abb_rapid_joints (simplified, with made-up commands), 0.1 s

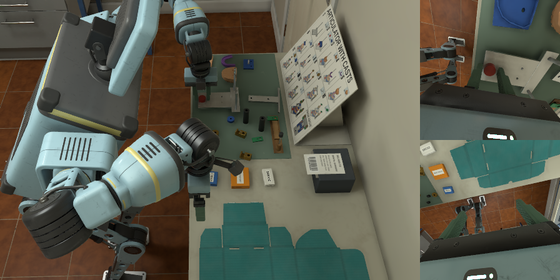R joints 26 127 28 119 132 -87 40, 375 -328 278, 0 0 -100, 0 -100 0, 110. L joints 138 58 -115 135 -93 76 -16, 380 242 31, 2 0 -100, 100 -2 2, 33. Torso joints 341. Base. Camera 397 -911 1206, 0 63 -78, 100 -2 -1
T_ROB_R: MoveAbsJ [25.6,127.4,28.5,119.1,131.8,-87.3,39.8], v10, fine, tool0;
T_ROB_R: g_MoveTo 110.0;
T_ROB_L: MoveAbsJ [138.1,58.1,-115.5,134.6,-92.7,75.9,-16.2], v10, fine, tool0;
T_ROB_L: g_MoveTo 32.9;
Set_torso [340.7];
Set_base [0.0,0.0,0.0];

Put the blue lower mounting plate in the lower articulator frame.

T_ROB_L: MoveAbsJ [140.1,60.4,-114.2,134.3,-89.8,78.3,-26.6], v150, fine, tool0;
T_ROB_L: g_MoveTo 72.9;
Set_base [0.0,0.1,0.0];
